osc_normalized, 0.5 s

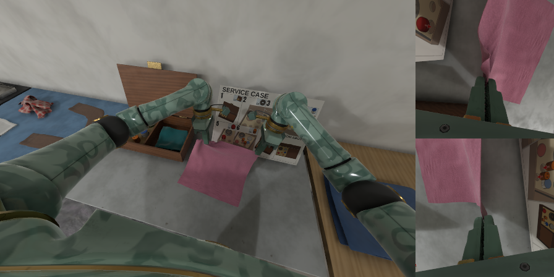R 486 -99 133, -21 17 -96, 98 2 -21, 2. L 487 115 134, -19 -16 -97, -98 1 19, 3. Base. Head 14 52. Camera 132 19 610, 60 16 -78, 25 -97 0

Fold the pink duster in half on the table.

[0.068, 0.005, -0.044, 0.000, 0.000, 0.000, 1.00, 0.071, 0.001, -0.050, 0.000, 0.000, 0.000, 0.91, 0.000, 0.000, 0.000, 0.000, 0.000]
